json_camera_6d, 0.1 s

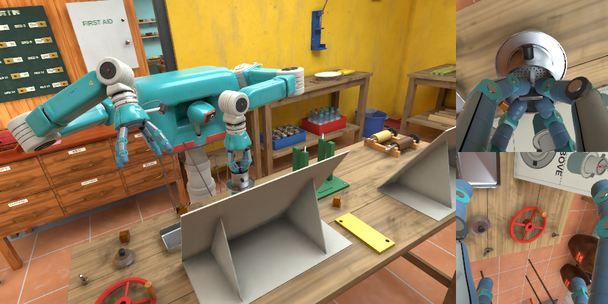R -211 10 643, 32 95 0, -26 9 -96, 126, tips 0 -73 123, 72 0 123, 0 72 123, -72 0 123. L 38 50 841, 10 89 44, 63 -40 67, 16, tips 0 13 123, 12 0 123, 0 -16 122, -13 0 123. Base. Camera 1358, -11 -90 -43
{"right": {"position": [-0.211, 0.010, 0.643], "rotation": [0.913, -0.305, -0.271, -0.257, 0.086, -0.962], "gripper": 0.126, "thumb": [0.000, -0.073, 0.123], "index": [0.072, 0.000, 0.123], "middle": [0.000, 0.072, 0.123], "ring": [-0.072, 0.000, 0.123]}, "left": {"position": [0.038, 0.050, 0.841], "rotation": [-0.769, -0.210, 0.604, 0.631, -0.397, 0.666], "gripper": 0.016, "thumb": [0.000, 0.013, 0.123], "index": [0.012, 0.000, 0.123], "middle": [0.000, -0.016, 0.122], "ring": [-0.013, 0.000, 0.123]}, "base": [0.000, 0.000, 0.000]}

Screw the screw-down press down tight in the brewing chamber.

{"right": {"position": [-0.211, 0.009, 0.643], "rotation": [0.913, -0.305, -0.271, -0.257, 0.086, -0.962], "gripper": 0.126, "thumb": [0.000, -0.073, 0.123], "index": [0.072, 0.000, 0.123], "middle": [0.000, 0.072, 0.123], "ring": [-0.072, 0.000, 0.123]}, "left": {"position": [0.037, 0.046, 0.840], "rotation": [-0.769, -0.210, 0.604, 0.631, -0.397, 0.666], "gripper": 0.023, "thumb": [0.000, 0.019, 0.123], "index": [0.020, 0.000, 0.123], "middle": [0.000, -0.020, 0.123], "ring": [-0.020, 0.000, 0.123]}, "base": [0.000, 0.000, 0.000]}
